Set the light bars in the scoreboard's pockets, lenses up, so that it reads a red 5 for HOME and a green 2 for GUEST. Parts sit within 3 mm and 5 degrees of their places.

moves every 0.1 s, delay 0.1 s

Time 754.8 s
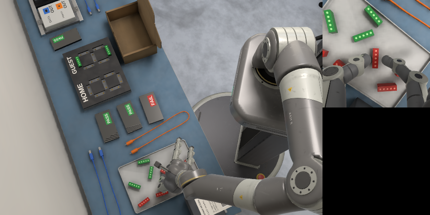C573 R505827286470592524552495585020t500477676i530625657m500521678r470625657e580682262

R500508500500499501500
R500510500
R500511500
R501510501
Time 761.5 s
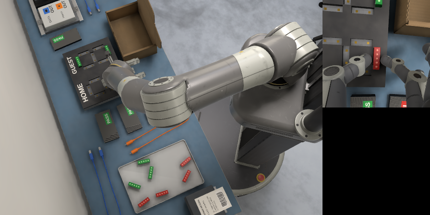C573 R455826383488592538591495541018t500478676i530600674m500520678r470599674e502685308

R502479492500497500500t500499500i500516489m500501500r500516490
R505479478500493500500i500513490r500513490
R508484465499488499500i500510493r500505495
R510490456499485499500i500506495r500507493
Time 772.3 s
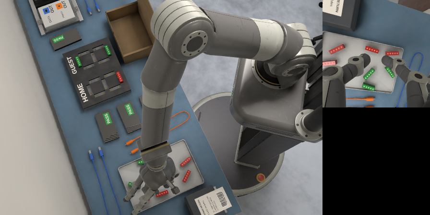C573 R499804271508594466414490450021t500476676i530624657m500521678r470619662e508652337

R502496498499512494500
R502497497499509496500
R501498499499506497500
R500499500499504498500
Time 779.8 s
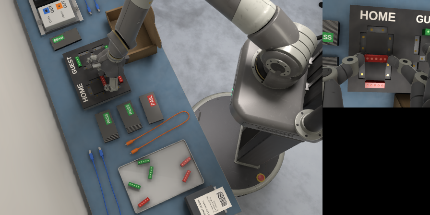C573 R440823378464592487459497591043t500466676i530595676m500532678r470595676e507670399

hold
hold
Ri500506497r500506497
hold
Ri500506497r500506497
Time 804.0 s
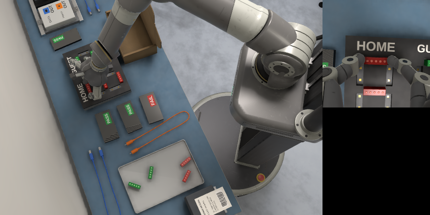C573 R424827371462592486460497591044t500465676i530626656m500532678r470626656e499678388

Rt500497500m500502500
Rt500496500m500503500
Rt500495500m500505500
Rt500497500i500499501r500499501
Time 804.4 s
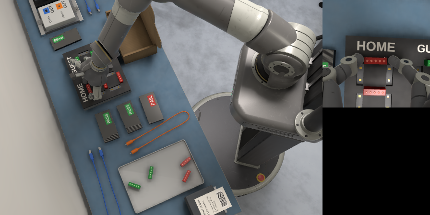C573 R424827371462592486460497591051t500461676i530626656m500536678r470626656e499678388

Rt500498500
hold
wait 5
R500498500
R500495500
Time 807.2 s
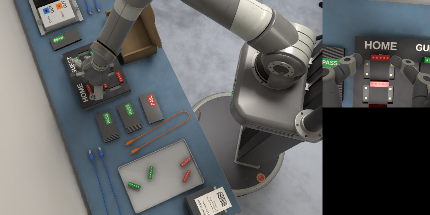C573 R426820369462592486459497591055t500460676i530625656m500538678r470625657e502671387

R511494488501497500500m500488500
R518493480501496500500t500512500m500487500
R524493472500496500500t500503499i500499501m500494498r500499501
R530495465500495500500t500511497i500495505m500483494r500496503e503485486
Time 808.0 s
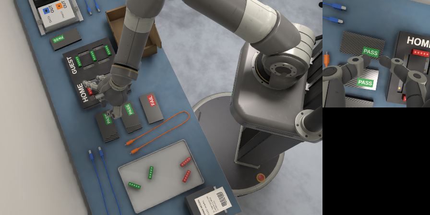C573 R449816342465592481444496583012t500478674i530619662m500514676r470624658e504660376

R535501460500492500500t500498502i500505496m500507503r500501499
R535502461500491500500i500505496r500502498
R536502462501491500500t500498501
R536502463501491500500
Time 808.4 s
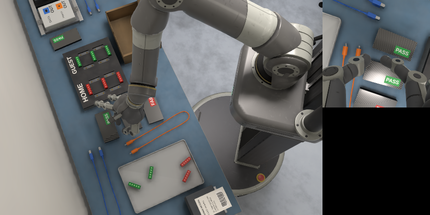C573 R465816325468592477434495575020t500477676i530623658m500520678r470622659e503658365

R538502463500491499500m500501500
R539501464500492499500
R540501466500492500500
R542502467500491500500e500501467
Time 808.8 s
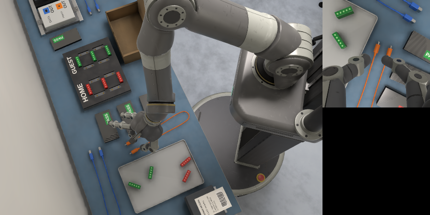C573 R483817309471592474425495566020t500477676i530623658m500521678r470623659e502658353

R543503469500491500500
R544503471500492500500
R545504473500493499500
R546506475500493499500
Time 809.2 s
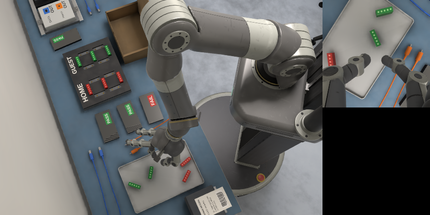C573 R502818296475592470417495556020t500477676i530623658m500521678r470623659e503660338

R545508476500493500500
R542511479500494500500
R536514484500495500500e500521466
R525517490500496500500e501521469
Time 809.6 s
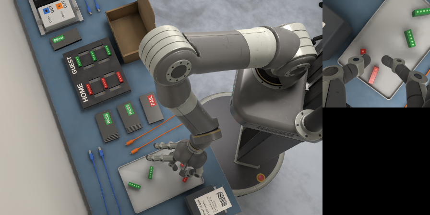C573 R521823287477592468412495548020t500477676i530623659m500521678r470623659e502668323

R514517494
R506510497500499500500
hold
hold
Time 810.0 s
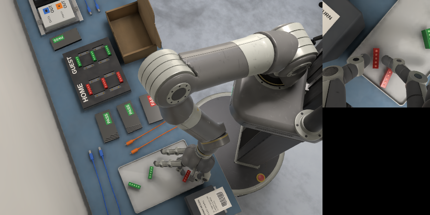C573 R525828285478592468411495546020t500477676i530623659m500521678r470623659e502673318

R500500500
R499504500
R499507501
R499509501
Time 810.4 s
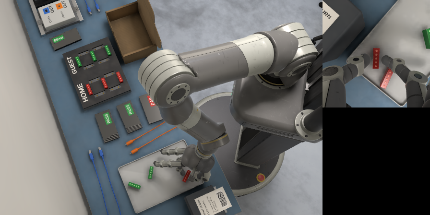C573 R525829285478592468411495546020t500477676i530623659m500521678r470623659e501675318

R499510500500501499500
R500509500
R500507501500500500500
R500504501
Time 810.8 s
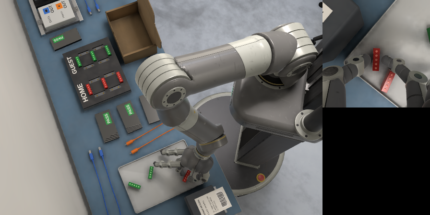C573 R524833285479592468411495546020t500477676i530623659m500521678r470623659e500680318

hold
hold
Rt500504500m500495500r500502498
Rt500505500
Rt500505500m500494500
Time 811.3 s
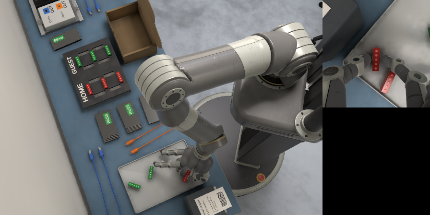C573 R524834285478592468411495546015t500479676i530623659m500517678r470622659e500680318

Rt500505500m500494500
Rt500502500m500498500
Rt500502499i500501499m500495498r500502498
Rt500505498i500498502m500491496r500499501
Rt500507497i500493505m500488495r500495504
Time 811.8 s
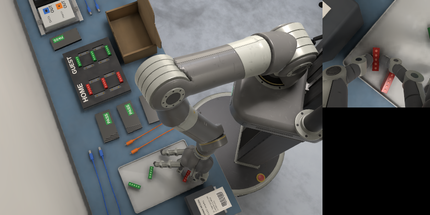C573 R524834285478592468411495546010t500481676i530623659m500515679r470621660e500680318

Ri500491507m500489495r500492506
R500496500t500508497i500491507m500488495r500491507
R500491500i500496503r500492506
R497484503i500498501r500492505
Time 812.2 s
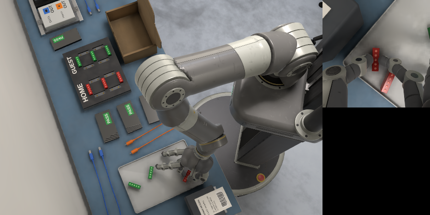C573 R524833285478592468411495546009t500482676i530611669m500514678r470614666e500679318

R492479508500501500500r500497502
R481479516500503500500r500497502
R471482524500505500500i500496502r500496502
R464486531500507500500i500495503r500497502
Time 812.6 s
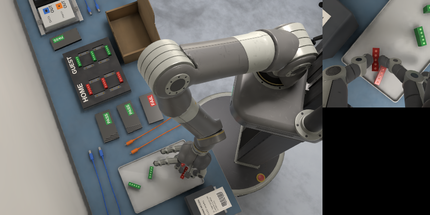C573 R518824290477592469413495549009t500482676i530608670m500514678r470607671e502666328

R461489534500508500500i500494503r500498501
R460492536500508500500i500495503r500497501
R460494537500508500500i500496502r500498501
R460495537500509500500i500496502r500497501
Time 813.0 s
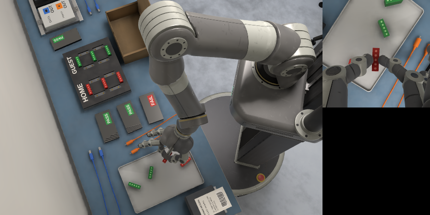C573 R503820304474592472419495558009t500482676i530602673m500514678r470603673e501661342

R460495537500510500500r500496502
R462496537501510500500
R461496538501510500500t500508497i500498501r500496502
R461496538500510501500
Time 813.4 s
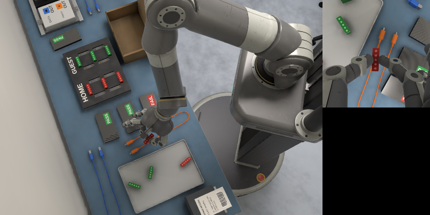C573 R483818322470593477429495570009t500482676i530598675m500514678r470599675e503657361

R462496538500510501500
R462496538500509500500
R462496538500509500500
R462497538500509501500
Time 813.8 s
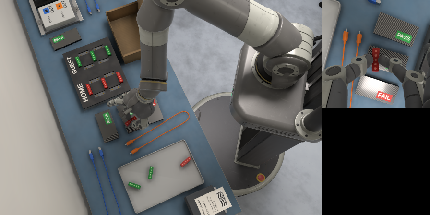C573 R468816337467592480439495579008t500482676i530597676m500514678r470597676e505656370

R462497538500509501500
R461498538500509500500
R461500536501508500500
R464505533501507500500
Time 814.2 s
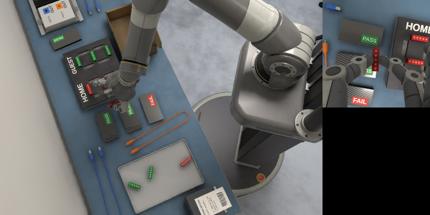C573 R448815356465592486452495587008t500482676i530597676m500514678r470597676e505660381

R470511527500506500500
R480516518500504501500
R489518509
R496512503501501501500
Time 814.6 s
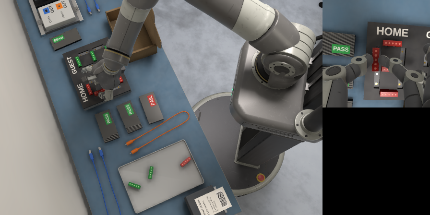C573 R437821367464592488458495591008t500482676i530597676m500514678r470597676e502668385

R499504501
hold
hold
Ri500504498m500489496r500505497
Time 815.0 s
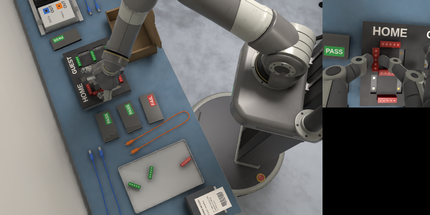C573 R436823367463592489459494591008t500482676i530597676m500514678r470597676e501669384

Ri500506497r500506497
hold
Ri500506497r500506497
Ri500506497r500506497
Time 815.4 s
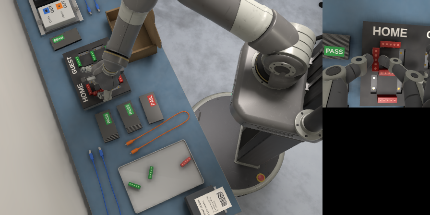C573 R436823367463592489459494591009t500482676i530602673m500514678r470602673e501669384

Ri500505497r500505497
Ri500505496r500505497
Ri500504497r500505496
hold
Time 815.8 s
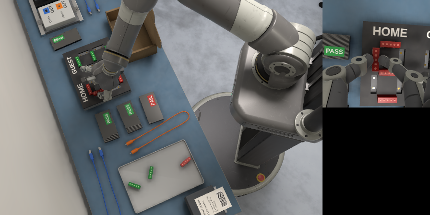C573 R436823367463592489459494591009t500482676i530608670m500514678r470608670e501669384

hold
R500502500i500510492r500510492
R500505500500501500500i500510492r500510492
R500507501i500510492r500510492
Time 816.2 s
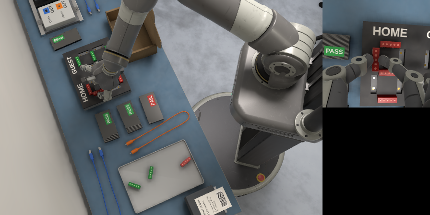C573 R436823367463592489459494591009t500482676i530616664m500514678r470616663e501670384

R500508500i500508493
R500507500
R500505500r500503498
hold
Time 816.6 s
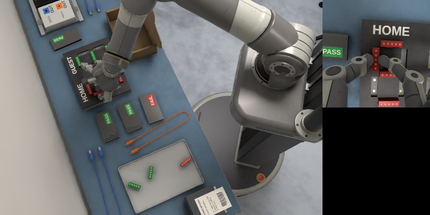C573 R436826367463592489460494591009t500482676i530625656m500514678r470624658e500672384

hold
R501500500
hold
R500500500
hold
Rt500504499m500494498r500501499
Rt500501500m500499500r500501500
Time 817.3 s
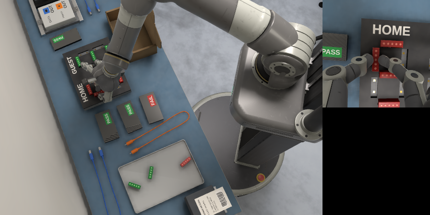C573 R436827367463592490460494591009t500482676i530626655m500514678r470626656e500672384

Rt500498500m500501500
Rt500497500m500503500
Rt500496499m500504499
R500499500t500496500
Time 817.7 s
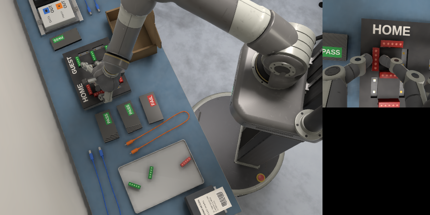C573 R436827367463592490460494591015t500479676i530626655m500517678r470620661e500672384

R500497500t500498500i500499501m500504500r500505496
R500494500
R501488499
R503480496500498500500
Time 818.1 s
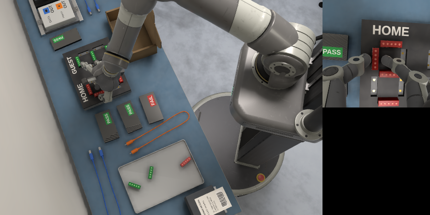C573 R436824367463592490460494591020t500477676i530625656m500520678r470623659e501670384

R509478487500495500500
R517481475500492500500
R524488464500489500500
R528494458500487500500
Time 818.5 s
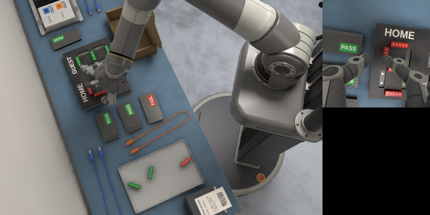C573 R443816357464592485449494586020t500477676i530625656m500521678r470623658e504661381

R530499455500485499500
R530501455500483499500
R530502455499482500500e497498485
R530502455499482500500e497498484
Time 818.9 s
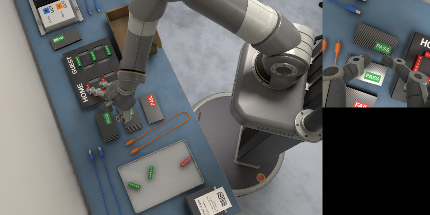C573 R455816339468592478432494573020t500477676i530625656m500521678r470623658e504659375

R530502455500482499500
R530503455500482499500
R529503455499482500500
R530502455499482500500
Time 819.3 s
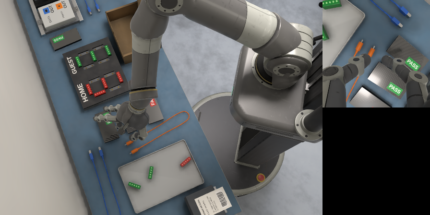C573 R470817316477592469413494548020t500477676i530625656m500521678r470623658e502659364

R530503455500482499500
R530505455500484499500
R527508458499486500500
R524512463499488500500
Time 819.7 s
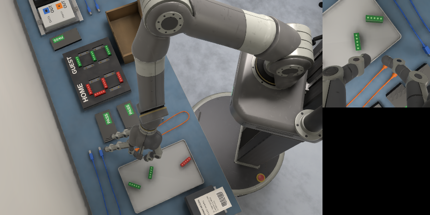C573 R484819297485592464403494525020t500477676i530625656m500521678r470623658e500661351

R518517473500491499500
R511521485500494500500
R505517494500496500500
R501507498
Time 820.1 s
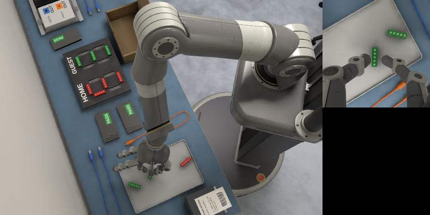C573 R489827289489592463401495515020t500477676i530625656m500521678r470623658e498667343

R500501500
hold
hold
R500504500
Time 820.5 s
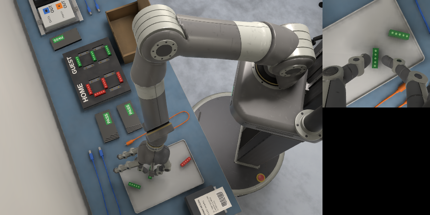C573 R489828288490592463401495514020t500477676i530625656m500521678r470623658e497669342

R501508500499500500500
R501510500
R500510500
R500509500500501500500
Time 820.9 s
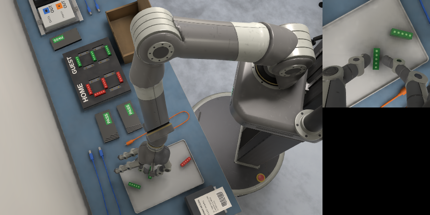C573 R489832288490592462401495514020t500477676i530625656m500521678r470623658e495673343

R500507500
R500504500
hold
hold
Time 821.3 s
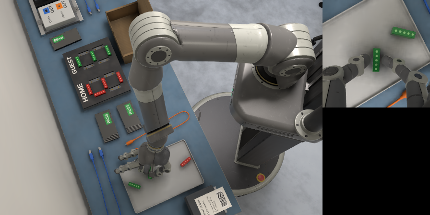C573 R489834288490592462401495515020t500477676i530625656m500521678r470623658e494675342

hold
Rt500505500m500495500r500501499
hold
Rt500505500m500495500
Rt500505500m500495500
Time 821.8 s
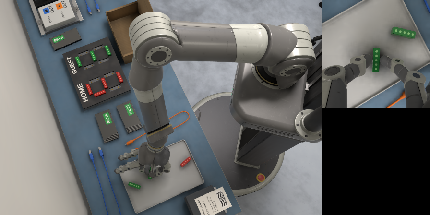C573 R489834288490592462401495515012t500481676i530625656m500517678r470623659e494675342

Rt500501500m500499500
Rt500503499i500498502m500494498r500501499
Rt500505497i500494505m500490495r500498502
Rt500507497i500493506m500488495r500493506
R500498500i500492506r500491507
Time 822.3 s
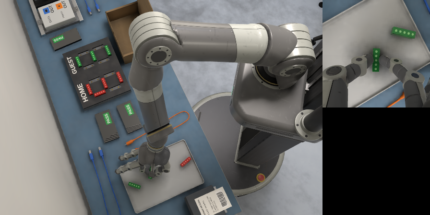C573 R489834288490592462401495515009t500482676i530620661m500515678r470619662e494675342

R500494500t500508497i500492506m500489496r500491507
R499487502i500492506r500493505
R497480505500501500500i500492505r500495504
R492478514500503500500i500492505
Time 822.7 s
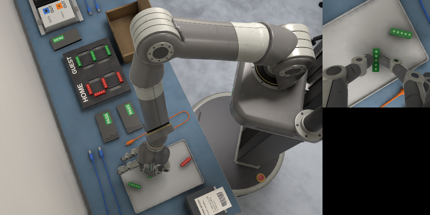C573 R489828289489592463401495516009t500483675i530611668m500515678r470610669e496670344

R484480527500505500500i500492505
R478484538500507500500i500492505
R475489544500508500500i500492504
R474492546500509500500i500492504
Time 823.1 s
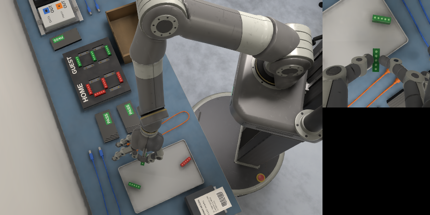C573 R481822302486592464403495524009t500483675i530602673m500515678r470606671e498664354

R473494547500510500500
R472496548500511500500
R472497548499511500500
R473497547499512500500
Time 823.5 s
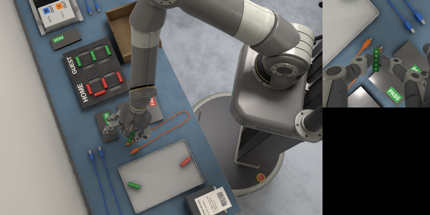C573 R467819325480592466409495541009t500483675i530596676m500515678r470606671e502664379

R473496547500512500500
R473496546501512500500
R473497546500512500500
R473498547500513500500
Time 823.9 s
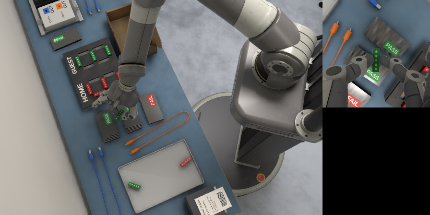C573 R456818344475592470417495555009t500483675i530596676m500515678r470606671e506664389

R473497548500513501500
R472496547501512501500
R472497547501512500500
R473497546500512500500
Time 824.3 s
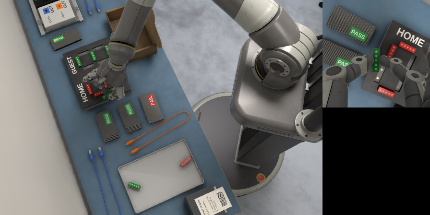C573 R442816368469592477430495572009t500483675i530596676m500515678r470606671e510667401

R473497547500512500500
R473497547500512501500e504511515
R473498546501511501500e503514515
R473500547501510500500e501515512
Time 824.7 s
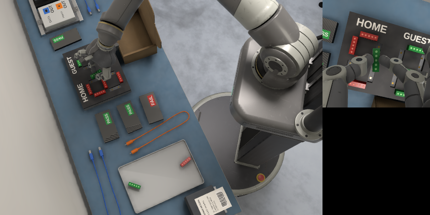C573 R430815389465592482444495583009t500483675i530596676m500515678r470606671e513672409

R472500547500510500500e499517509
R473503544500509501500e497520508
R477508539501508501500e496523507
R482513530501506500500e495524505
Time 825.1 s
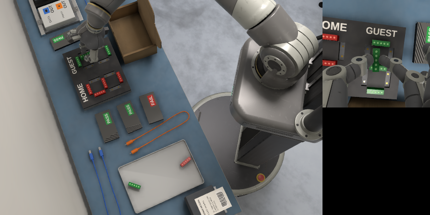C573 R419816406464592486455495589009t500483675i530596676m500515678r470606671e512679412

R489518518500504500500e494522502
R495515509
R499507503501501501500
hold
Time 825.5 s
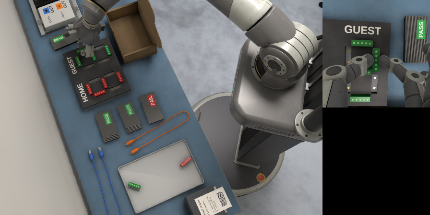C573 R415823414463592488460495591009t500483675i530596676m500515678r470606671e510689414

hold
R500500499
hold
R500500500
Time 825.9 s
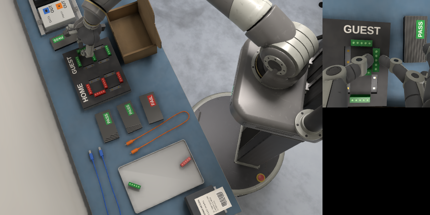C573 R415823413463592489460495591009t500483675i530596676m500515678r470606671e510688413

R499502500
R499505499500500501500
R499508499
R500508500
R500507500499500500500
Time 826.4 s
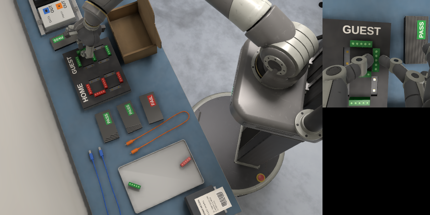C573 R415825413462592489460494591009t500483675i530596676m500515678r470606671e509691413

R500505500
hold
hold
hold
